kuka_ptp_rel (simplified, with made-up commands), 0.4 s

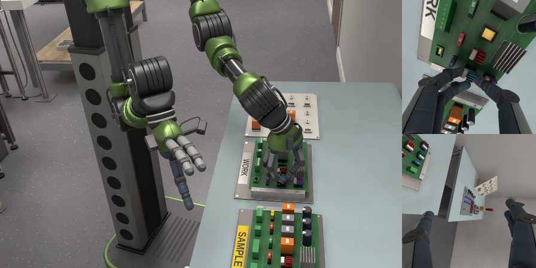R joints 44 6 129 1 -109 -1, 460 -582 258, 67 -62 -41, 30 -28 91, 126, tips 0 -75 146, 12 74 147, -12 74 147. L joints -49 46 40 -36 -78 -91, 556 -252 50, 0 -12 -99, 85 53 -6, 9, tips 0 16 145, 12 -17 147, -12 -3 143. Torso joints 693. Base. Camera 767 -1145 787, -37 75 -54, 92 39 -8

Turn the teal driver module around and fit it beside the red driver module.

R: PTP_REL {A1 -0.06, A2 0.11, A3 -0.20, A4 -0.05, A5 0.05, A6 0.03}
L: PTP_REL {A1 -0.03, A2 0.65, A3 -3.39, A4 -0.38, A5 2.15, A6 1.67}
L: GRIP(0.4)
L: SET_thumb({thumb_x 0.0, thumb_y 1.1, thumb_z 0.1})
L: SET_index({index_x 0.0, index_y -1.0, index_z 0.5})
L: SET_middle({middle_x 0.0, middle_y -0.4, middle_z 0.9})
